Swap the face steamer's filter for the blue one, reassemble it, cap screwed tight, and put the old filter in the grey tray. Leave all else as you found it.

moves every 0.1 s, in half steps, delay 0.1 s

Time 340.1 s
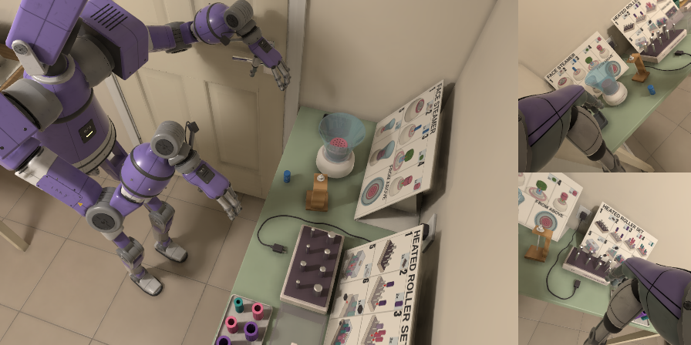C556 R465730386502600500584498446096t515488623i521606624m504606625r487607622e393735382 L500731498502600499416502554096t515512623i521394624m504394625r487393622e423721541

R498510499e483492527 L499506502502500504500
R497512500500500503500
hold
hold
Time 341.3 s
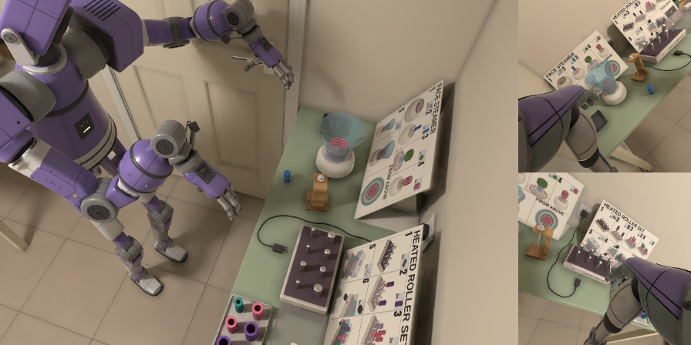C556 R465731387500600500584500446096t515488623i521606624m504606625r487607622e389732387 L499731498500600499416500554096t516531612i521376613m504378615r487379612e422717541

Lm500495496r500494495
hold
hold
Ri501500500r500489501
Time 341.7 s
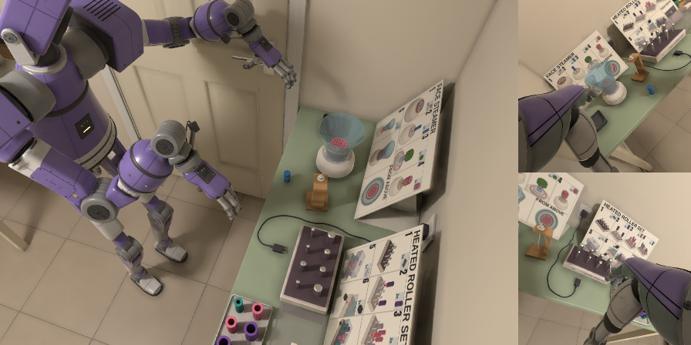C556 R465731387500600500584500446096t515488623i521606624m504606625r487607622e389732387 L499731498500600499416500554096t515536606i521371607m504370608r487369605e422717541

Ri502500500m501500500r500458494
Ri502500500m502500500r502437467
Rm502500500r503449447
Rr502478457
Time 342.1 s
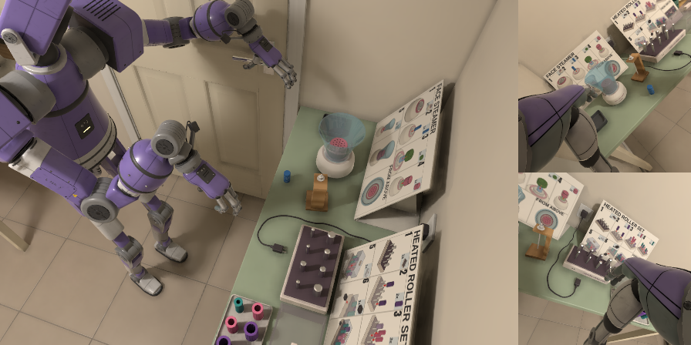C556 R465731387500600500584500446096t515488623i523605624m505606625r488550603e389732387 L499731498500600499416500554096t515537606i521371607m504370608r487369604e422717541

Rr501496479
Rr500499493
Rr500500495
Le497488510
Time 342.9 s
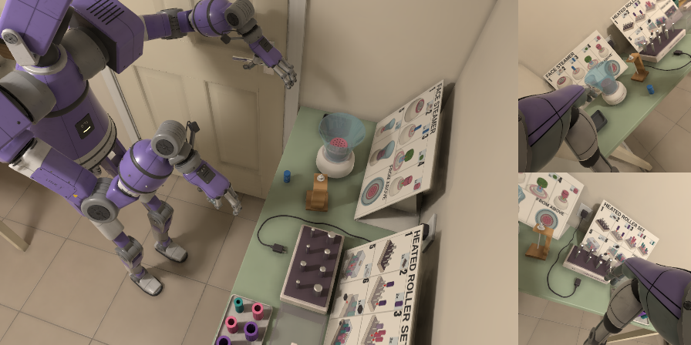C556 R465731387500600500584500446096t515488623i523606624m506606625r490540566e389732387 L499731498500600499416500554096t515537606i521371607m504370608r487369604e421711546

Le495446529
Le495448525
Le495450522
Le499450517
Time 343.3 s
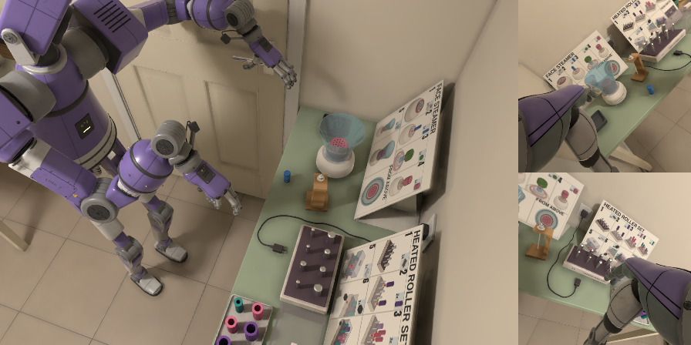C556 R465731387500600500584500446096t515488623i523606624m506606625r490540566e389732387 L499731498500600499416500554096t515537606i521371607m504370608r487369604e420700552

Le499456514
Rt500505501i500492501m500495500 Lt500495505i500505505m500505505r500506505
Rt500510501i500486501m500489500 Lt500489509i500511509m500510509r500511509
Rt500511501i501487501m500488500 Lt500488509i500512510m500512510r500512510
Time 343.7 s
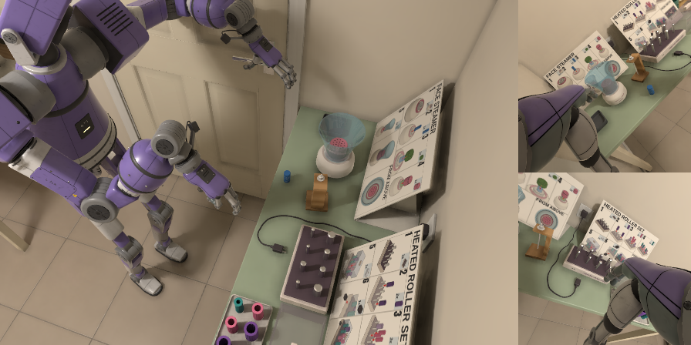C556 R465731387500600500584500446096t515489623i523603625m506605625r490540566e389732387 L499731498500600499416500554096t515536607i521371608m504371609r487370605e419697553

Rt500506500i501496500m500489500 Lt500491506i500507505m500506504r500505504
Rt500505500i500498500m500495500 Lt500496503i500502501m500501500r500504503
Rm500499500 Lt500501499i500505502m500502500
Rt500512501i499494500m500496500r500500498 Lt500508495i500501501m500500501r500501501
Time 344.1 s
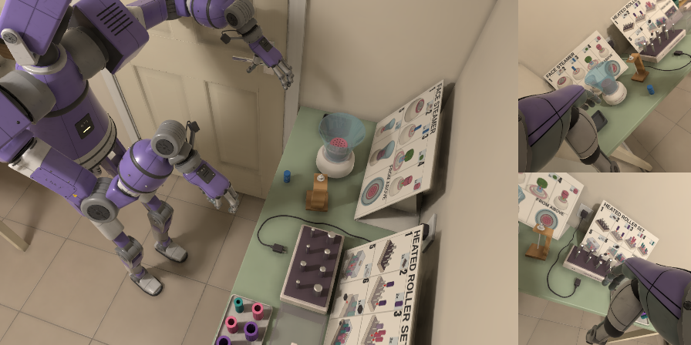C556 R465731387500600500584500446077t515500624i524592626m506592625r490540566e389732387 L499731498500600499416500554096t515523617i521382617m504381617r487380614e419697553

Rt500502500i500501500m500499500r501500500 Lt500502499i500501501m500503503r500501500
Ri500501500r500500501 Lt500495503i500501500m501500500
Rr500500501 Lt501483507i500509503m500504500
Lt500501498i500499499m500501500
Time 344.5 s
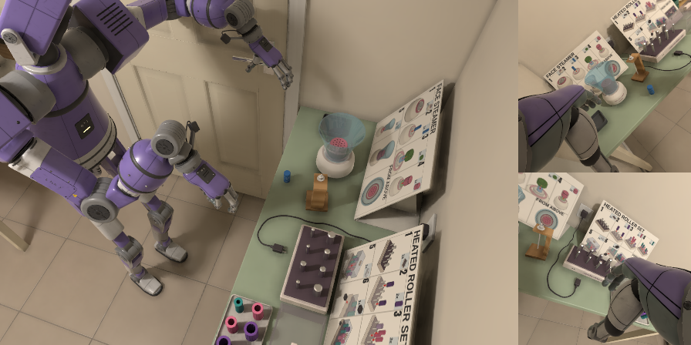C556 R465731387500600500584500446071t515504624i523591626m506590625r490540566e389732387 L499731498500600499416500554096t515524617i521385618m504382618r487383615e419697553

R503508484500502500500e495498481 L494506488494496501500t500502499i500497499
R503518461500506500500e488496452 L487516469485492503500t500497501i500500501m500501500
R501530429500512500500e474490417 L479526447473486504500t500502499i500498499m500499500
R496540404500516500500e462482395 L471534431466482504500t500502499i500499499m500499500
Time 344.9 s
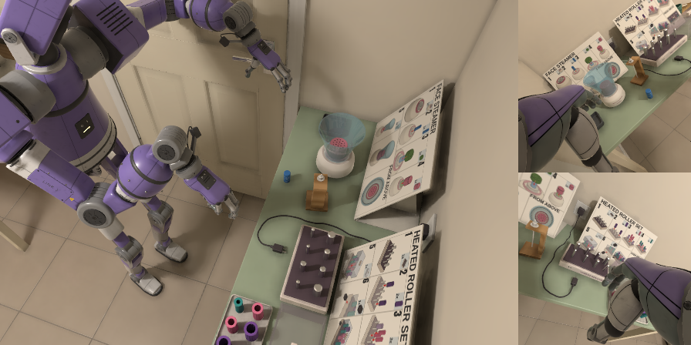C556 R466733383500600500583500444072t515503624i523591626m506590625r490540566e388731383 L498732495499600495415502552096t515521618i521385619m504384619r487383615e419698553

R485542388501520498500e451476389 L467536420462480505500t500504499m500499501
R472540385501522498500e447486413 L464540414461478507500
R455530387501524498500e441500439 L462540410459476506500
R441522395500524500500e439508458 L461540412459478506500
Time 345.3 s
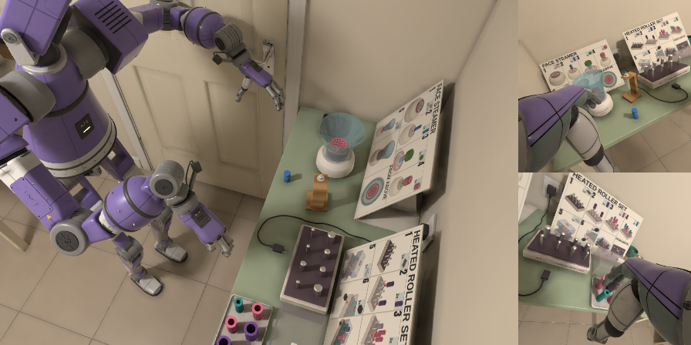C556 R462742359500600500573500432072t515503624i523591626m506590625r490540566e379728363 L491740476498594467407510535096t515523617i521384618m504383619r487383615e414705551

R424512403500524500500 L461538409459478506500
R410504411500524500500 L462538407459478506500
R400492427500524500500 L463534406461480504500
R393484439500522500500 L463534406463480504500
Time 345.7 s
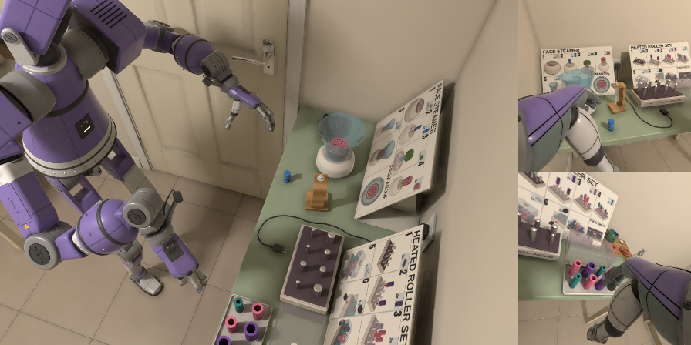C556 R446744340501600500561500421072t515503624i523591626m506590625r490540566e365730355 L483747456501581442402514517096t515523617i521384618m504383619r487383615e407722543

R390476452499520502500 L463532409465480505500
R391474460500518503500 L465528413468482505500
R407474471500516503500 L471522428475486503500
R431480483502512501500e449492484 L477516446482490503500
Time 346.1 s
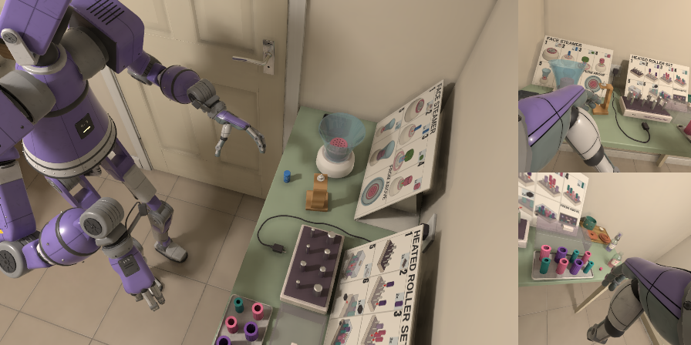C556 R426740331501600500551500414073t515503624i523591626m506590625r490540566e349730350 L477752440507567426401513503096t515523617i521384618m504383619r487383615e394740525

R464490494 L488510470490494502500
R484496497
hold
R500500500499500502500
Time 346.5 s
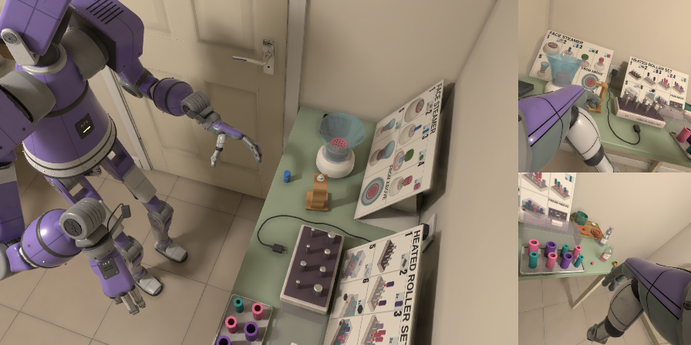C556 R417737329501600500546500411073t515503624i523591626m506590625r490540566e341729348 L474754431510561421401512496096t515523617i521384618m504383619r487383615e387745515

hold
hold
Le514490521
Le537476550
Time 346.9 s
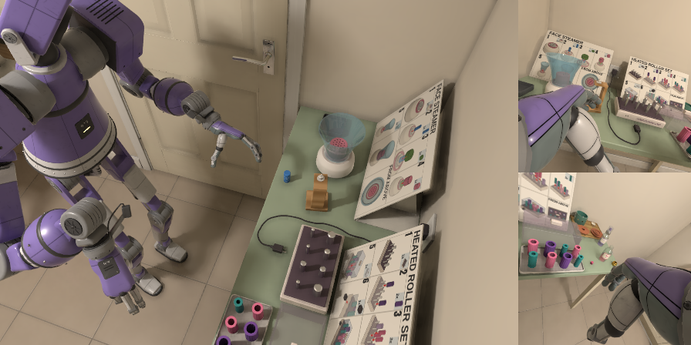C556 R416737329500600500546500411073t515503624i523591626m506590625r490540566e342729348 L474754432510561421401512496096t515523617i521384618m504383619r487383615e388745515

R502500501 Le551466564
Le558462562
L500500500e560458556
Le561456549
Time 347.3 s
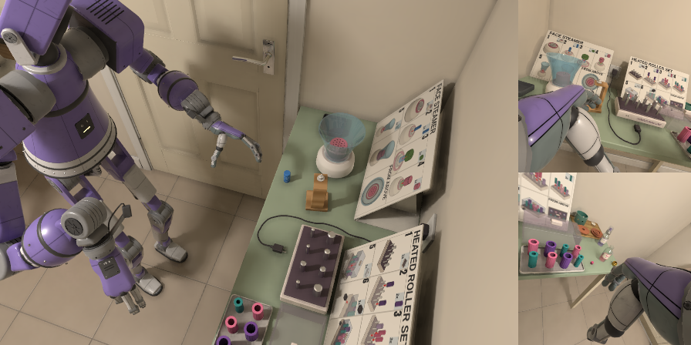C556 R417737329500600500546500411073t515503624i523591626m506590625r490540566e342729348 L474754432510561421401512496096t515523617i521384618m504383619r487383615e397739526

Le562452545
Le562452538
Le563450533
Le564450526
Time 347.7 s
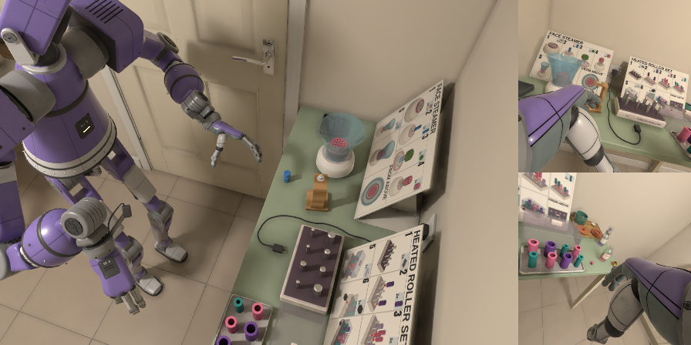C556 R417737329500600500546500411073t515503624i523591626m506590625r490540566e342729348 L474755432510561421401512497096t515523617i521384618m504383619r487383615e409730535

Le565446522
Le564444516
Le564444510
L499502494497500500500e553458502
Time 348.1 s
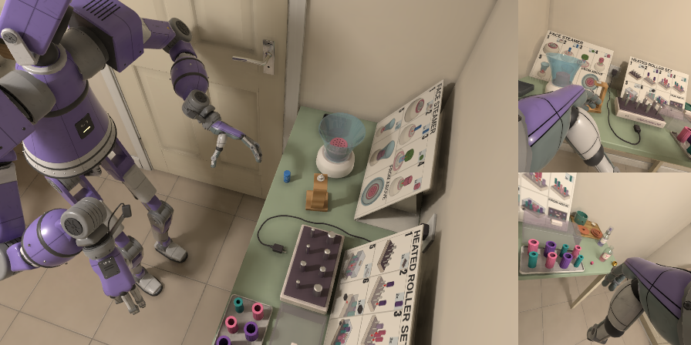C556 R417737329500600500546500411073t515503624i523591626m506590625r490540566e342729348 L474754432510561421401512497096t515523617i521384618m504383619r487383615e422719540

L490506474492496501500e519508482
L481510451485492503500e485558462
L473516432481488505500e461590443
L474516425479488504500e454592432
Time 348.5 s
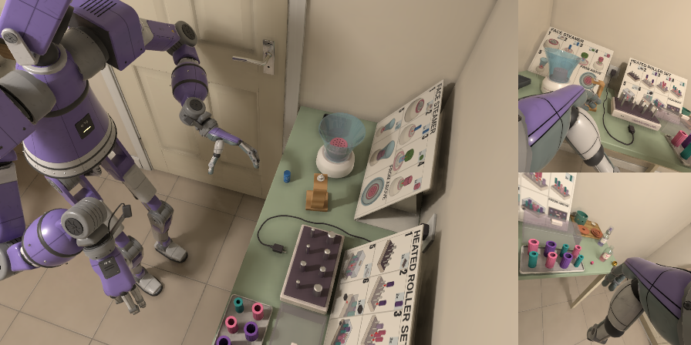C556 R417737329500600500546500411073t515503624i523591626m506590625r490540566e342729348 L472756425512555417401510492096t515523617i521384618m504383619r487383615e426720536

L471514418477488502500e450588421
L472514421480488502500
L471512418480490502500
L475510420482490503500
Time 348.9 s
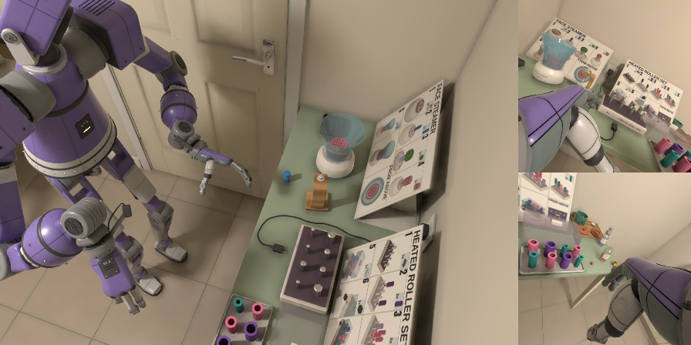C556 R417737329500600500546500411073t515503624i523591626m506590625r490540566e342729348 L466758408519543412402506482096t515523617i521384618m504383619r487383615e416737521

L473506419485490503500e458546415
L473504419485492503500e464536414
L475500420486494501500e467528417
L476498421489494501500e469522418
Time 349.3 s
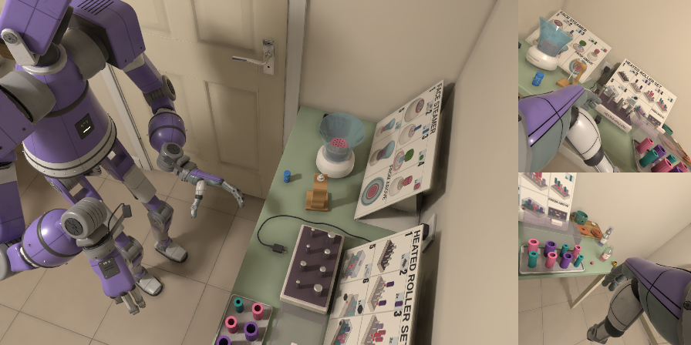C556 R417737329500600500546500411073t515503624i523591626m506590625r490540566e342729348 L461759391523532408403502476096t515523617i521384618m504383619r487383615e407747503

L479496431492494501500e477514427
L484496446494496501500
L491498470
hold
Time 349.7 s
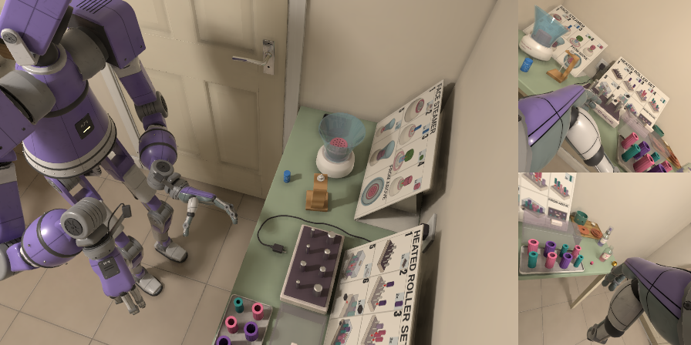C556 R417737329500600500546500411073t515503624i523591626m506590625r490540566e342729348 L457758379526528408404501473096t515523617i521384618m504383619r487383615e402751489

hold
hold
hold
B500500501
B503501506
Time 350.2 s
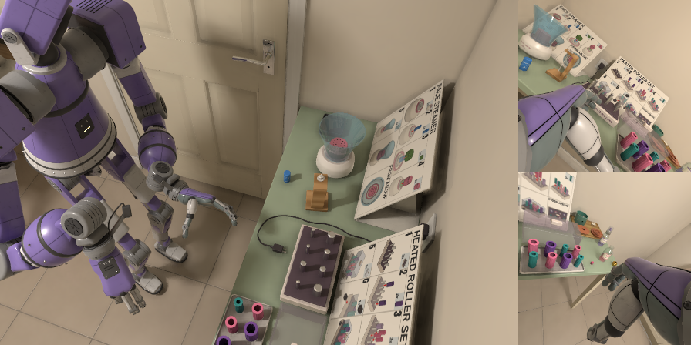C556 R417737329500600500546500411073t515503624i523591626m506590625r490540566e342729348 L457758378526528408404500473096t515523617i521384618m504383619r487383615e402751487

B508502516
B514504529
B519505541
B524507551
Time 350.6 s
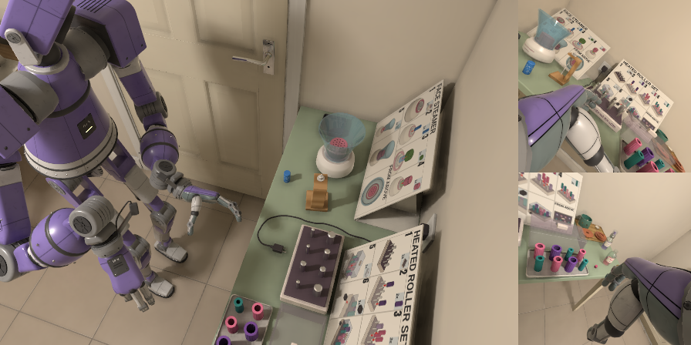C556 R424737331500600500550500413073t515503624i523591626m506590625r490540566e349729346 L462758381530528409405501469096t515523617i521384618m504383619r487383615e403751488

B528508560
B532510568
B535511574
B537511578
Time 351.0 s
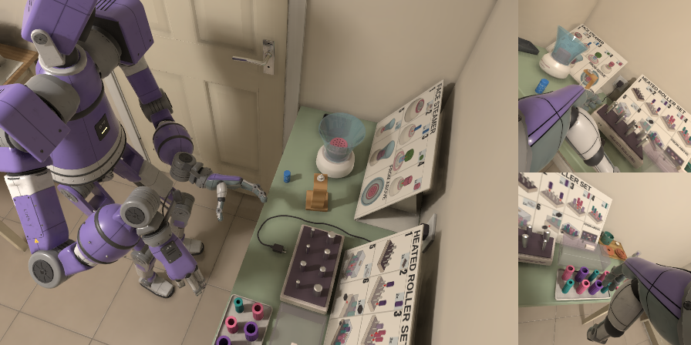C556 R454737340500600500563500423073t515503624i523591626m506590625r490540566e377729343 L483758396545528415412500453096t515523617i521384618m504383619r487383615e407751492

B538512582
B539513585
B538512582
B537512581
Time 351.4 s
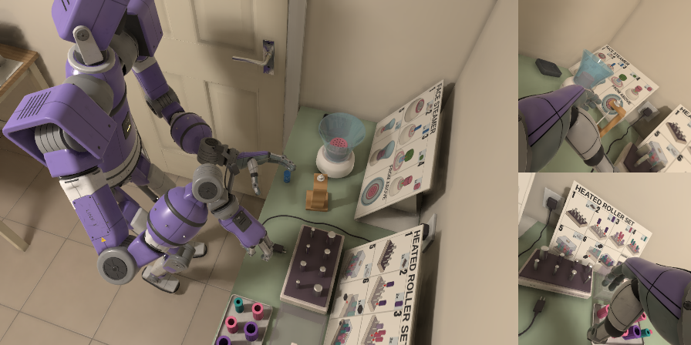C556 R492737360500600500579500439073t515503624i523591626m506590625r490540566e416729346 L507758422563528427424500435096t515523617i521384618m504383619r487383615e411751497

B536511578
B533510572
B530509563
B525508554
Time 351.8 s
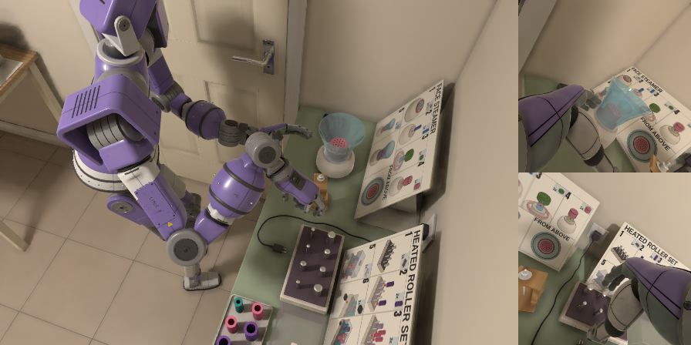C556 R523737388500600500591500458073t515503624i523591626m506590625r490540566e452729357 L525758451577528443441500419096t515523617i521384618m504383619r487383615e413751504

B521506546
B516504535
B511503523
B505501510
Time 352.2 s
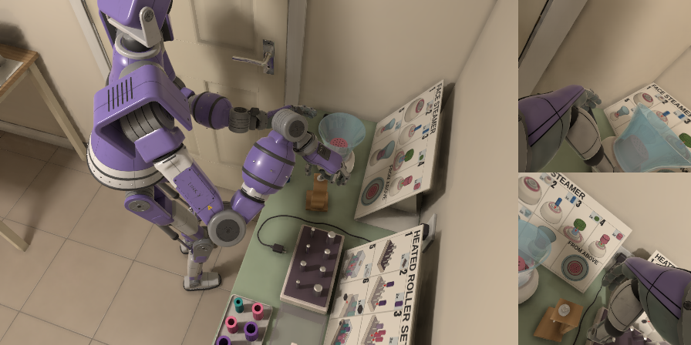C556 R538737408500600500596500471073t515503624i523591626m506590625r490540566e472729368 L531758471584528454452500412096t515523617i521384618m504383619r487383615e414751508

hold
hold
hold
hold
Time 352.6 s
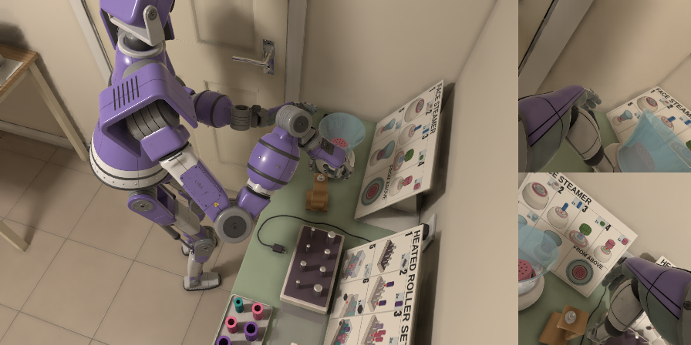C556 R540737410500600500596500473073t515503624i523591626m506590625r490540566e475729369 L532758473585528456454500411096t515523617i521384618m504383619r487383615e414751508

hold
hold
hold
L514502483500504500500
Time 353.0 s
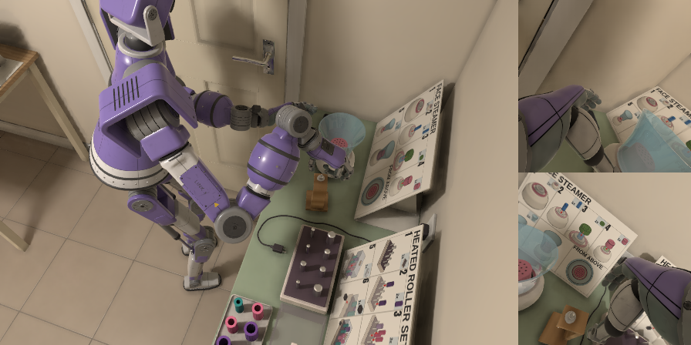C556 R540737411500600500596500473073t515503624i523591626m506590625r490540566e475729369 L532758473585528456454500411096t515523617i521384618m504383619r487383615e414751508

L529506464500506500500t500498500i500501501m500501501r500501501
L544508448500508500500t500496501i500499500m500502500
L551510443499508502500t500492503i500503501m500503501
L558510447t500499500i501500500m500501500e562492465
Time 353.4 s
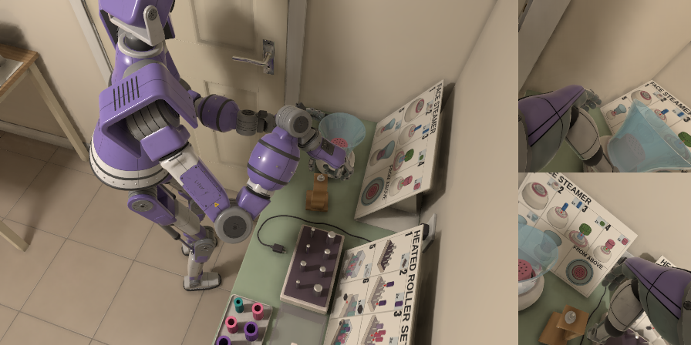C556 R540737411500600500596500473073t515503624i523591626m506590625r490540566e475729369 L538759466583528452450500413096t515520618i521384618m504385620r487383616e420751504

L558510460500502500500t500497501i500502501m500501501r500506504
L552508470t500504499i500499500m500501501r500502501
L542506477t500497503i500505504m500507504r500507504e548484485
L535504482t500492505i500510506m500511505r500510503e548484501
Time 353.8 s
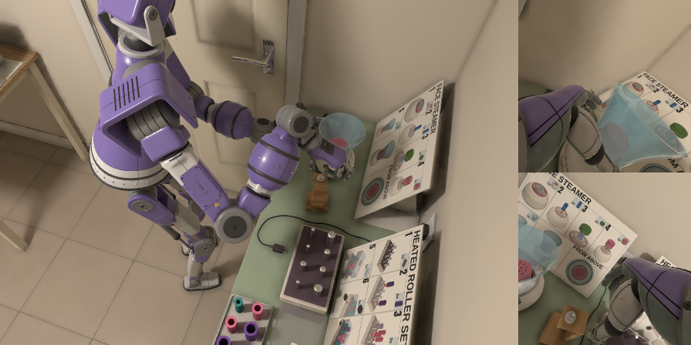C556 R540737411500600500596500473073t515503624i523591626m506590625r490540566e475729369 L549761458583527451449500414096t515518619i521385619m504386621r488387618e431749497

L530502485t500489505i500512506m500511504r500512503e545484508
L519504492t500488503i500514504m500511502r500510501e529490505
Lt500490501i500511501m500511500r500506501
L500500500t500497501i500499500m500501500
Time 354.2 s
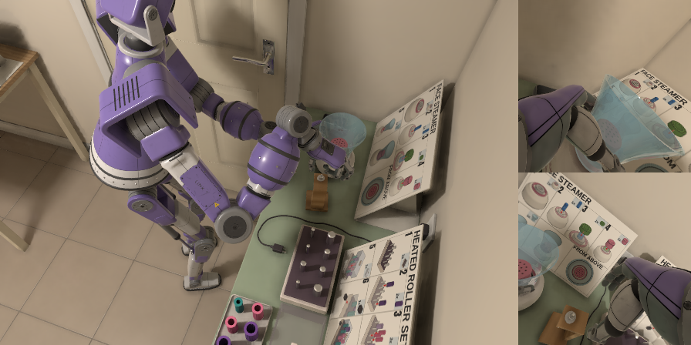C556 R540737411500600500596500473073t515503624i523591626m506590625r490540566e475729369 L555762455583527451449500414094t515509624i521399625m504400626r488400621e440746497

Lt500491503i500501501m500499500r500501500e507498508
Lt501483504i500506503m500501501
Lt501480503i499511503m500504500
Lt501478504i499515504m500507500r500501500
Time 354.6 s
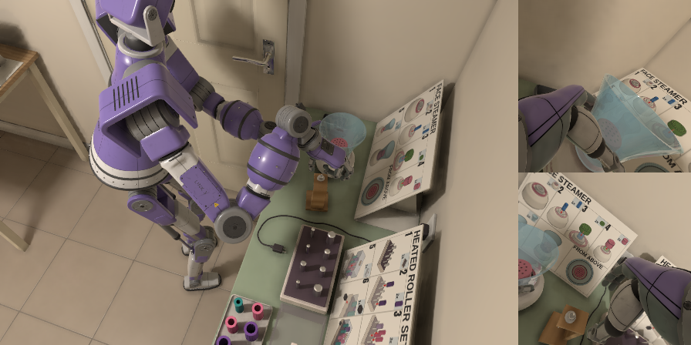C556 R540737411500600500596500473073t515503624i523591626m506590625r490540566e475729369 L554762455582528451449500414094t515508624i521396625m504401626r488402621e441746498

Lt501480503r500503500
hold
Lt502478504i500513503m500504500
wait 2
Rt500503500m500499500 L501476498
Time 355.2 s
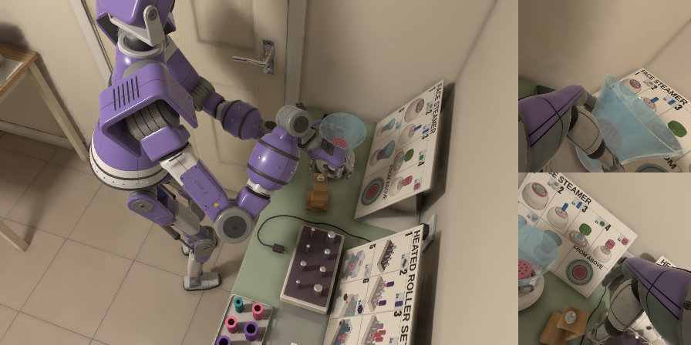C556 R540737411500600500596500473073t515503624i523591626m506590625r490540566e475729369 L554761455583527451449500414094t514509624i521397625m504404626r488405621e441746499

Rt500508500i500497500m500496500r500500499 L501450498
Rt500503500i501500500m500499500r500500499 L500428500e507496511
R500500503500502500500t500499500i500499500r500500501 L492430507500502500500e504496521
R508504519500514500500r500500501 L466446526500508500500e479506548
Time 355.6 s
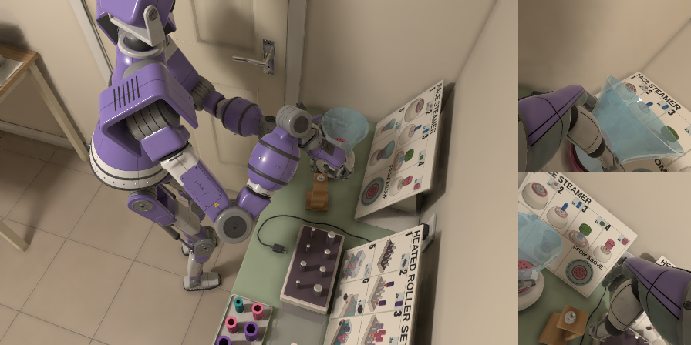C556 R540737411500600500596500473066t515508624i523589626m506588625r490540566e475729369 L555755455583528451449500414094t514509624i521397625m504404626r488405621e441745499

R514506540500528500500i500499500e535500546 L438476545500512500500e451512573
R517506555500534500500e560460521 L431494550500514500500
R517504552500534500500e582406481 L444498540500512500500
R517508539500536500500e587382475 L451502532500512500500
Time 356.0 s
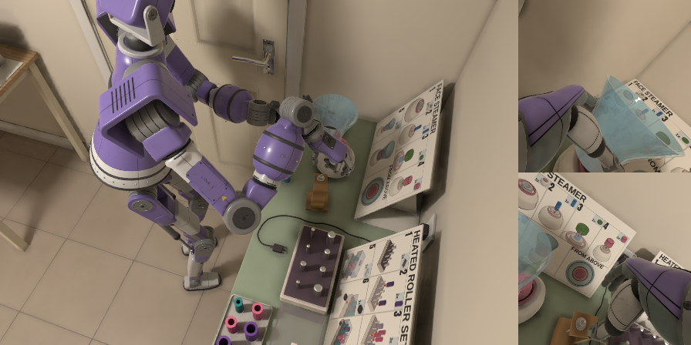C556 R542738418500600500591500458069t515505624i524589626m506589625r490540566e481727375 L545746462579528445443500418094t514509624i521397625m504404626r488405621e434747512

R518512538502538501500e580388500 L450504534500512500500
R520510555502544501500e581392540 L439504543498514499500
R524512569502554501500e579396577 L426508553498516499500
R531512579500564500500e570410611 L421528557500518500500
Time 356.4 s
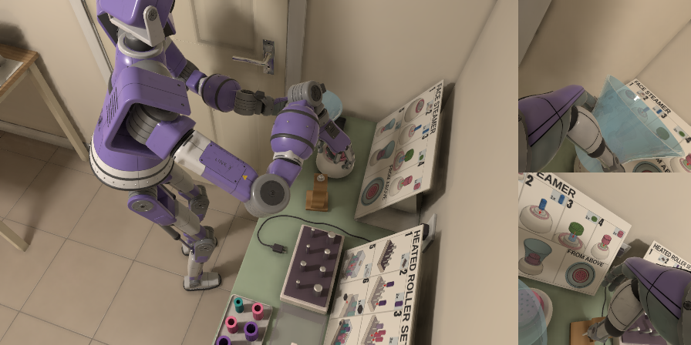C556 R545740425500600500579500439069t515505624i524589626m506589625r490540566e498704375 L535746468575528440437500422094t514509624i521397625m504404626r488405621e424746525

R535512585500570500500e550434638 L430554551500518500500
R533518586500568500500e530456648 L443582542500516500500
R531524582500564500500e511470648 L458596530498516499500e422508478
R524532566500552497500e496482628 L470594522500512500500e430524441
